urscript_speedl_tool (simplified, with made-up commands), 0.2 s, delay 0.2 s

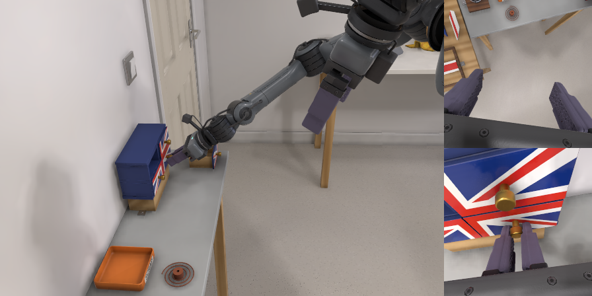R -200 728 1128, -82 56 9, 11 0 99, 15. L 145 274 554, -28 93 25, 54 -7 84, 94. Base. Camera 819, -3 52 85, 100 5 0

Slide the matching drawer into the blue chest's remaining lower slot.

right: speedl(in_tool([0.000, 0.000, 0.000, 0.00, 0.00, 0.00]), a=5)
right: rq_move(147)
left: speedl(in_tool([0.000, 0.000, 0.000, 0.00, 0.00, 0.00]), a=5)
left: rq_move(0)
set_base([0.000, 0.000, 0.00])
